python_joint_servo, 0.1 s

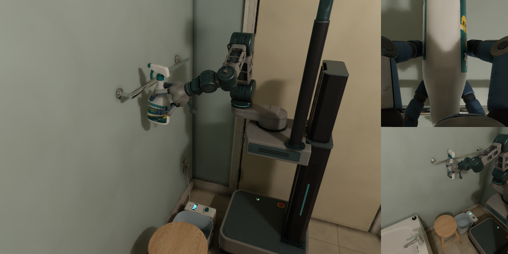R joints 4 -91 15 111 70 21 -6, 542 300 1098, 88 0 -48, 34 71 62, 71, tips 0 -48 157, 49 0 157, 0 42 157, -42 0 157. Torso joints 580. Camera 5 1286 1589, 32 -81 -49, -93 -36 0
arm.servo_j([0.074, -1.591, 0.262, 1.943, 1.217, 0.365, -0.101])
arm.gripper.move(0.071)
arm.move_thumb(0.000, -0.048, 0.157)
arm.move_index(0.049, 0.000, 0.157)
arm.move_middle(0.000, 0.042, 0.157)
arm.move_ring(-0.042, 0.000, 0.157)
torso.move(0.580)

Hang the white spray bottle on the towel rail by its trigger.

arm.servo_j([0.091, -1.561, 0.280, 1.936, 1.178, 0.326, -0.101])
arm.gripper.move(0.056)
arm.move_thumb(0.000, -0.030, 0.152)
arm.move_index(0.018, 0.001, 0.147)
arm.move_middle(-0.003, 0.010, 0.144)
arm.move_ring(-0.013, 0.001, 0.146)
